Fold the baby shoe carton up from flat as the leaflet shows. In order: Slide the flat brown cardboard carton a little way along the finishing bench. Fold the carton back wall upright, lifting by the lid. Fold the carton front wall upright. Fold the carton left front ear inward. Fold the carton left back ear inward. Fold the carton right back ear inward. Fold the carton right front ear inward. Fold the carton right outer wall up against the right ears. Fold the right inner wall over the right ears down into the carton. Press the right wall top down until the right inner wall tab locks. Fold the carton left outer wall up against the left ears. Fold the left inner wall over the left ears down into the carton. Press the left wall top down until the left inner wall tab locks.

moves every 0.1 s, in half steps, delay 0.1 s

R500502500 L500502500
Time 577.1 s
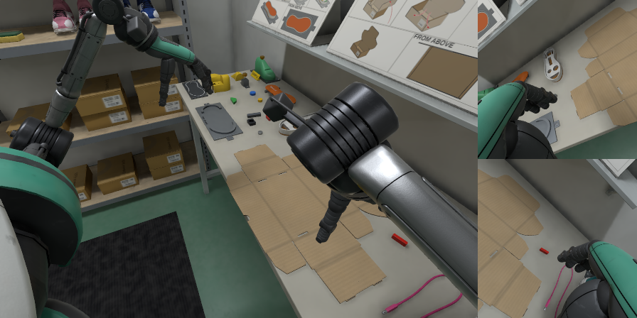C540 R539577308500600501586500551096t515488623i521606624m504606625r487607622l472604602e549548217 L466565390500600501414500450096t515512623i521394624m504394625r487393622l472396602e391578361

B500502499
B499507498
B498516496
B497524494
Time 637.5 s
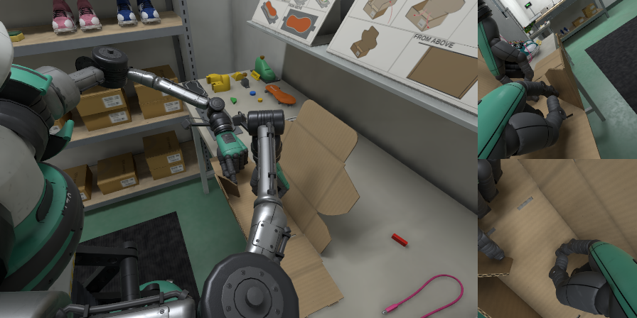C540 R505620352453580463570559540000t533578595i529609622m505541564r490537559l478538554e499574275 L490632383506593463463537585000t533422594i528390621m505459564r490462559l478462554e406567434

L508504511503496499500e493512501
Ri504511495 L512494530514484498500e472500507
L510492543516484494500i501500500e465498507
L505496549512488490500e465500507
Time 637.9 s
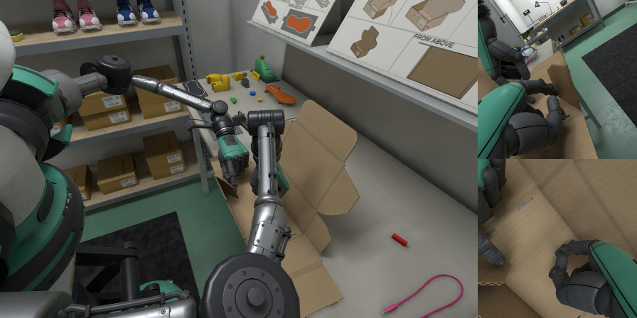C540 R505620352453580463569560540000t533578595i529609622m505541564r490537559l478538554e499574275 L491631386508593464461536585000t533422594i529388620m505459564r490462559l478462554e403569435

Ri504512494 L499498548508494488500
L492498543506496487500i500501501
L487496536505498489500i500502501
L482498531505498489500
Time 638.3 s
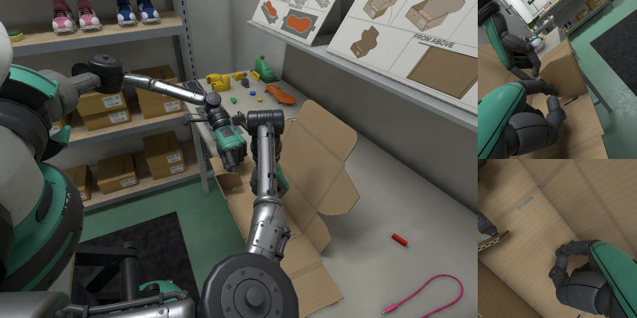C540 R505620352453580463569559540000t533578595i529610622m505541564r490537559l478538554e499574275 L491630395517594470459534585000t533422594i529389621m505459564r490462559l478462554e396569436

L480498528503500490500
L482500523502500492500
hold
hold
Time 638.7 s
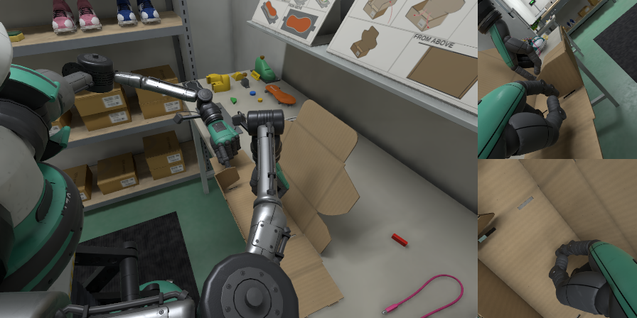C540 R505620352453580463569559540000t533578595i529610622m505541564r490537559l478538554e499574275 L487629400523593473461535585000t533422594i529390621m505459564r490462559l478462554e390568437

L503504499
hold
L503502508501500503500
Ri504512493 L511494546503496512500
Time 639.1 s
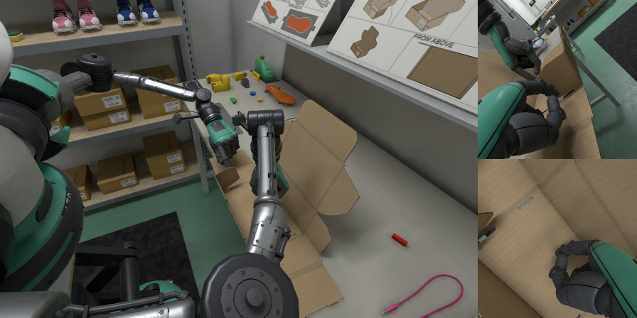C540 R505620352453580463569559540000t533578595i529610622m505541564r490537559l478538554e499574275 L487629400523593473461535586000t533422594i529390621m505459564r490462559l478462554e391568437

L520488581506492525500
L527486582504488533500
Ri503510494 L526490557500484536500e547484494
Ri503509495 L521492535499478535500e540482495
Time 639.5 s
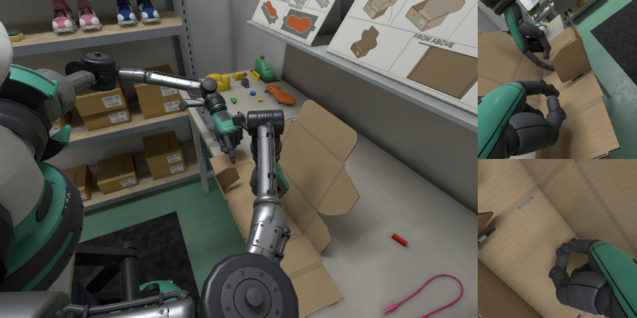C540 R505620352453580463569560540000t533578595i529610621m505541564r490537559l478538554e499574275 L489626413508597475451525583000t533422594i529390621m505459564r490462559l478462554e398566436

Ri504511495 L516494526499476535500
Ri504513494 L514496518499476535500
L516496517497478534500
Ri504512495 L524496514497476534500
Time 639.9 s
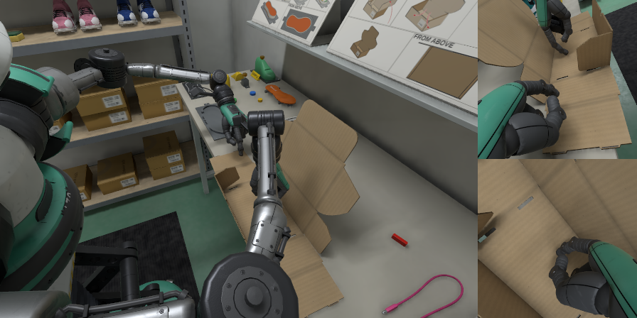C540 R505620352453580463569560540000t533578595i529610620m505541564r490537559l478538554e499574276 L491624418489596473433513573000t533422594i529390621m505459564r490462559l478462554e405564435

Ri504512495 L535498515496478531500
L564512515498486521500
Ri504510496 L590524513
L585526481
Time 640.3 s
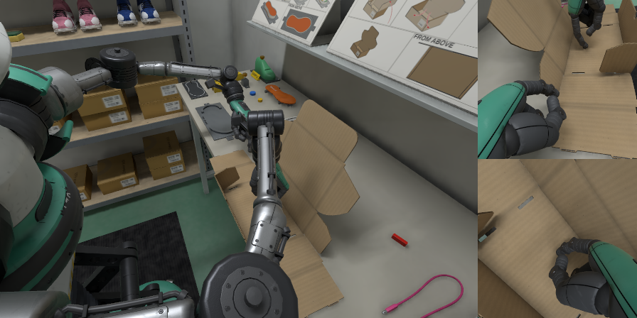C540 R505620352453580463569560540000t533578595i529611620m505541564r490537559l478538554e499574275 L502624421475592469423501564000t533422594i529390621m505459564r490462559l478462554e422566428

Ri503509496 L559516451500500500500
Ri503509497 L517504457
L485494481
Ri503510496 L463490498496498503500
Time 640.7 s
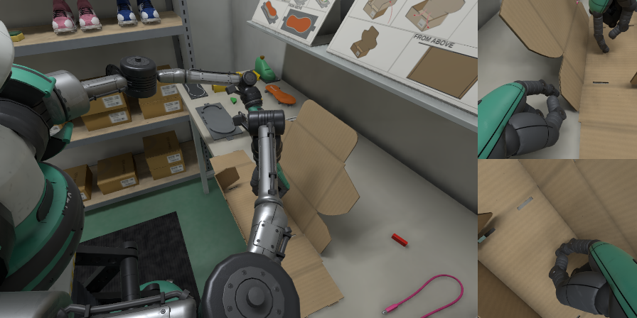C540 R505620352453580463569560541000t533578595i529609622m505541564r490537559l478538554e499574276 L509626414475592469423501564000t533422594i529390621m505459564r490462559l478462554e425567426

Ri503511495 L461490494493498505500
Ri503509495 L459490480491496509500
L456492467490496511500
L460494454490496511500
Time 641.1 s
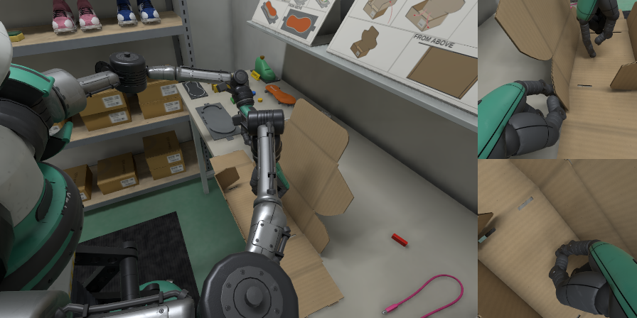C540 R505620352453580463569559540000t533578595i529609622m505541564r490537559l478538554e499574275 L500623411472589464422500562000t533422594i528391621m505459564r490462559l478462554e416565431

Ri504511495 L471496446490498506500
Ri504510496 L485502448495500488500
L495508455501502471500i501499500e457498515
Ri504510495 L506512461503504462500
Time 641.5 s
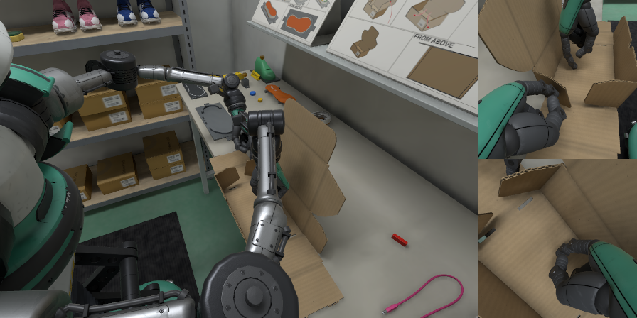C540 R505620352453580463569560540000t533578595i529609621m505541564r490537559l478538554e499574275 L495622401474588460421505561000t533422594i528391621m505459564r490462559l478462554e408565434

L512516461504504460500i501499500
L519522465504504460500
Ri503510496 L523528471504504460500
L528530474504504460500i501499499
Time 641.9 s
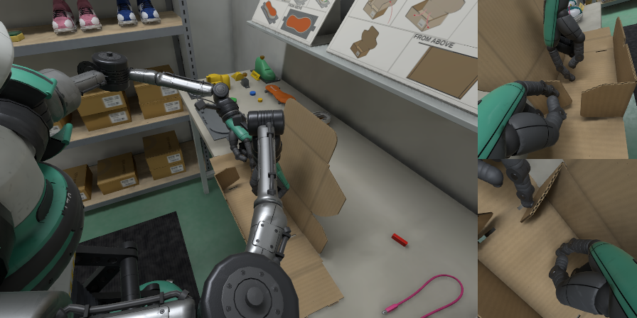C540 R505620352453580463569560540000t533578595i529610621m505541564r490537559l478538554e499574275 L499625393499593464427524564000t533422594i529391622m505459564r490462559l478462554e403569435

Ri503509496 L532534480504500460500
Ri503510496 L532532484501494467500
L529528492496488476500
L501510503498496495500i500499500
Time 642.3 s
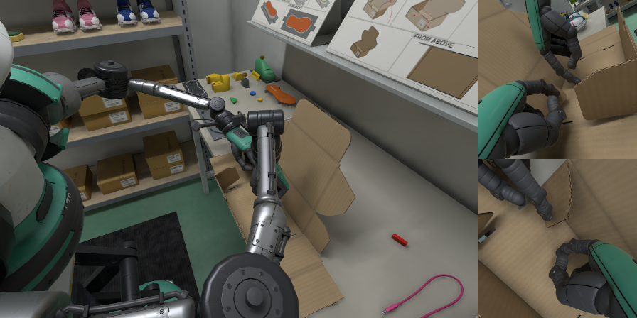C540 R505620352453580463569559540000t533578595i529609622m505541564r490537559l478538554e499574275 L506630389523591466434540564000t533422594i530390621m505459564r490462559l478462554e402575434

Ri504511494 L472490515503508512500i499499500
L459480529502510528500
L459482538498504537500i499500500
Ri504510495 L469486545495498538500
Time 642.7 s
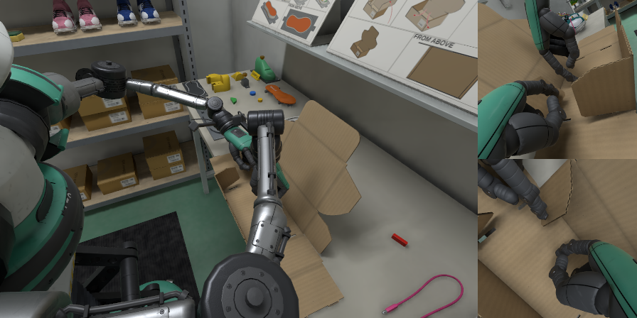C540 R505620352453580463569560540000t533578595i529610621m505541564r490537559l478538554e499574275 L500628393513593466432534566000t533422594i529389621m505459564r490462559l478462554e400571435

L482488547497496534500i500501500
Ri503510496 L494492544496498531500
Ri503509496 L500494540497498530500
Ri503510496 L504498529497498519500
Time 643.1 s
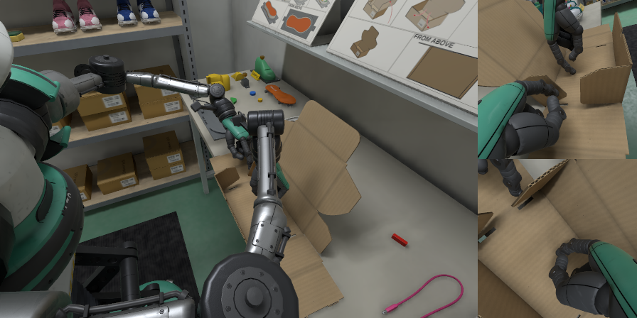C540 R505620352453580463569560540000t533578595i529610621m505541564r490537559l478538554e499574275 L495625401492592463425519563000t533422594i529390621m505459564r490462559l478462554e403569435

L503502512500500509500
hold
hold
hold
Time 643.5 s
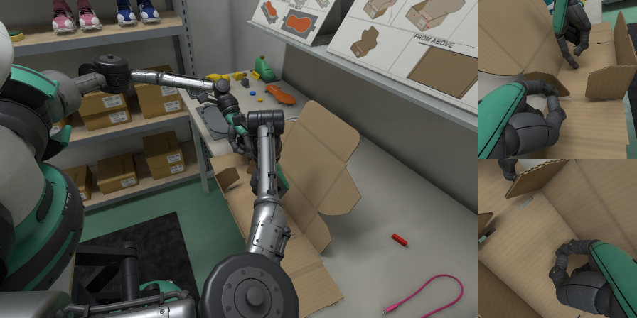C540 R505620352453580463569559540000t533578595i529610622m505541564r490537559l478538554e499574275 L495625404487592462423515563000t533422594i529390621m505459564r490462559l478462554e404569434

Ri504510495
hold
L504506502
hold
hold
Ri504511495
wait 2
R498504499 L481480506509498509500
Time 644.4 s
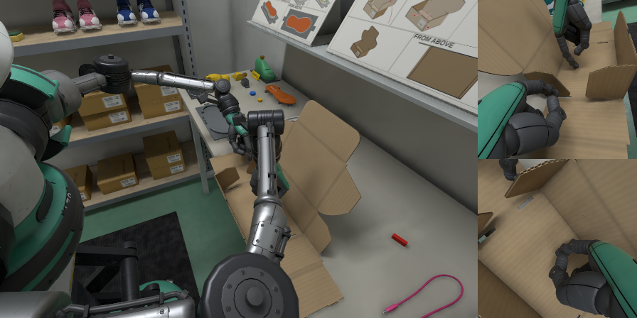C540 R505620352453580463569560540000t533578595i529610621m505541564r490537559l478538554e499574275 L496625404487592462424515563000t533422594i529390621m505459564r490462559l478462554e405569434

R499492497498496504500 L464458509519498516500
R500482478505488498500 L461446508524496519500
R502478454512478493500i499499500 L467454495525496517500
R507482436519472489500i497493504 L477460478528494511500
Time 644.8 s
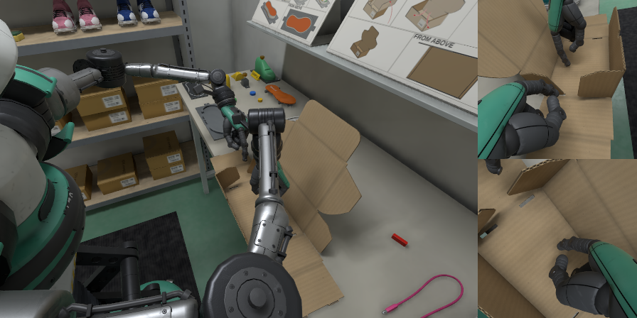C540 R505617348458582463567556548000t533578595i532619617m505541564r490537559l478538554e500573269 L488616405477594475421497561000t533422594i529390621m505459564r490462559l478462554e399562436

R512486435521470488500i497491504 L486466464531492504500
R516488435522470486500i498493503e497494401 L495472455531490500500
R518492435520470485500e489492399 L500478449530490499500e510470498
R523498435520472487500 L505484444530492499500e525470494
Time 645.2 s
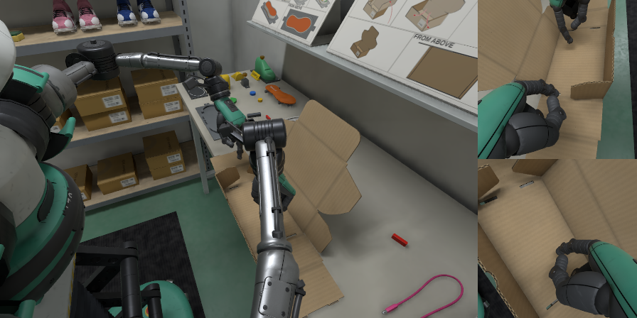C540 R508614336472590468561543566000t533578595i529610621m505541564r490537559l478538554e500573249 L487610399477597492418485555000t533422594i529390621m505459564r490462559l478462554e398557436

R526504433520472490500 L509488444530494501500e541466489
R532510429523474498500 L516498445531494504500e557472483
R540510426527474504500 L524500443531496504500
R545516422528476511500 L525514439532496507500
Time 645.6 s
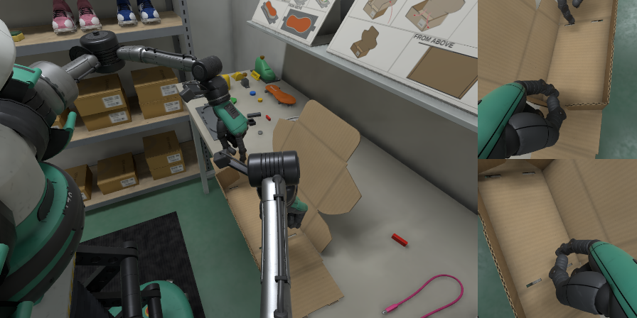C540 R515615323482596478549528583000t533578595i529610621m505541564r490537559l478538554e493573229 L489607389475596512416473546000t533422594i529390621m505459564r490462559l478462554e409551433

R549516422527476513500 L527518440530496506500
R552516425527476513500 L527530440524496505500
R554518431528476511500 L526544442518498504500e575492456
R558518441527478513500 L524562447510500503500e564506460
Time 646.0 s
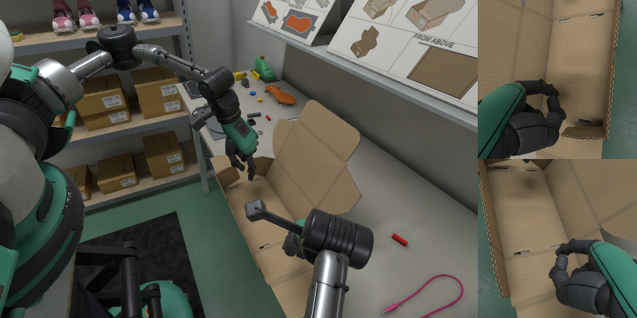C540 R524618308477597493532514594000t533578595i529610621m505541564r490537559l478538554e485574217 L495611377471591529416461538000t533422594i529390621m505459564r490462559l478462554e426548425

R562520455525478517500 L524568456e549516468
R575520474521478521500 L515554474
R585526495516480521500 L504536491
R589528523508486515500 L500520500
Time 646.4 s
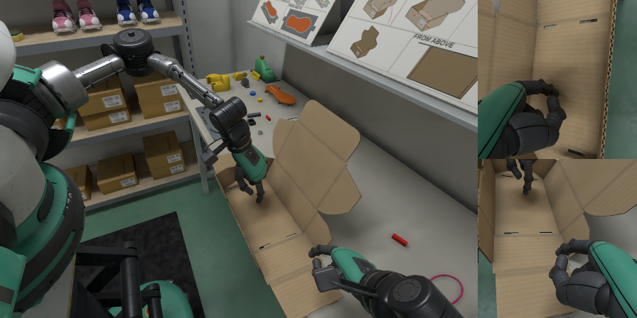C540 R540621301463593506515500599000t533578595i529610621m505541564r490537559l478538554e490579226 L499623369470590532416459537000t533422594i529391621m505459564r490462559l478462554e433551420

R583532545502494505500 L497518501
R554524540 Li500499500
R524514519 Li500498500
L496516503i500497500
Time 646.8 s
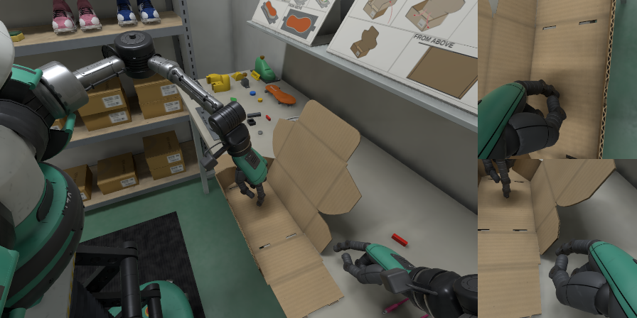C540 R551626307460591506512498599000t533578595i529610621m505541564r490537559l478538554e496581243 L499623369472591530415462537000t533422594i528393622m505459564r490462559l478462554e433552421

hold
Li501496499
Li501497499
hold
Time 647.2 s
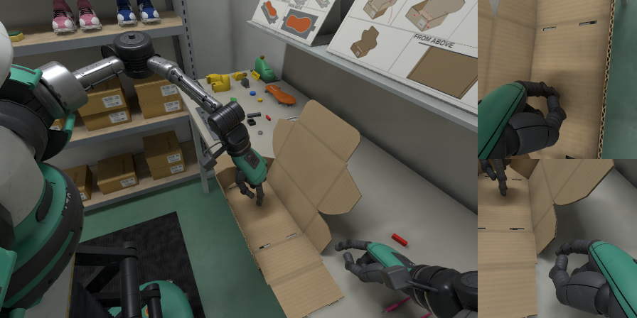C540 R551625307461592506512499599000t533578595i529610621m505541564r490537559l478538554e496580243 L499623369473591530415462537000t533422594i528393623m505459564r490462559l478462554e432552421

R504504502 Li501496498
R505504503
R504504502 Li502495498
Li502493497
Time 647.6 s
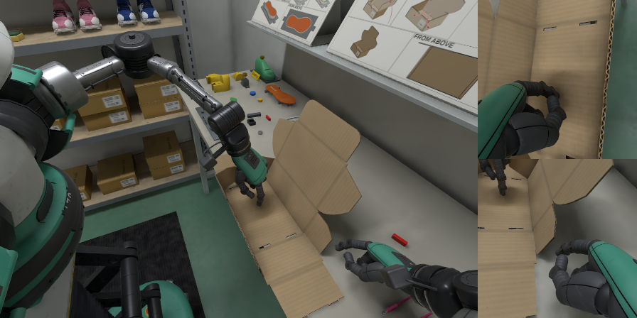C540 R552626307461592506513499599000t533578595i529610621m505541564r490537559l478538554e497580244 L499623369473591530415462537000t533422594i528393622m505459564r490462559l478462554e432552421

hold
Li502493497
R499504515
R492506547e506496516
R484504557
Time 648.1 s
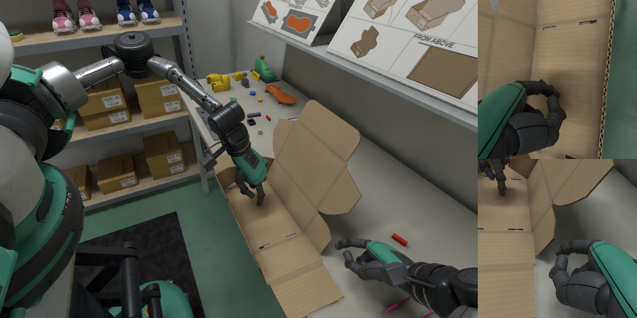C540 R550626313461592506512499599000t533578595i529610621m505541564r490537559l478538554e497580245 L499623369473591530415462537000t533422594i528392622m505459564r490462559l478462554e432552421

R478498527
R476490490501502503500 Li502493498
R471488477501504507500
R462488482501504512500 Li502492497
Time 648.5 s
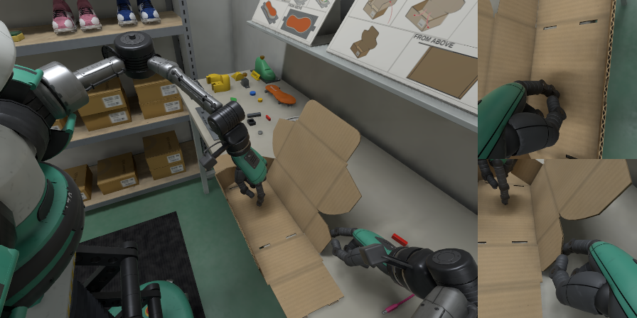C540 R544623312458591506514499599000t533578595i529610621m505541564r490537559l478538554e496581240 L499623369473591530415462537000t533422594i528392622m505459564r490462559l478462554e432552421

R450490489499504515500 Li502491496
R442492501499504515500 Li502490496
R441494516502504514500
R447498526507500504500 Li502489496
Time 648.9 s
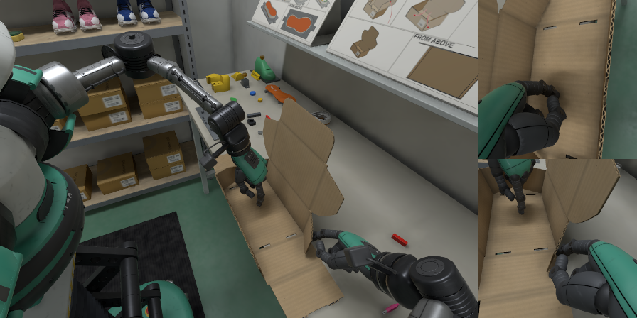C540 R533621313451587508517500599000t533578595i528609622m505541564r490537559l478538554e492582232 L499623369473591530415462537000t533422594i528392622m505459564r490462559l478462554e432552421

R463504531515498487500
R473510532522496473500
R483516534525496468500i502501500e479506470 Li502491496
R489520537525494468500
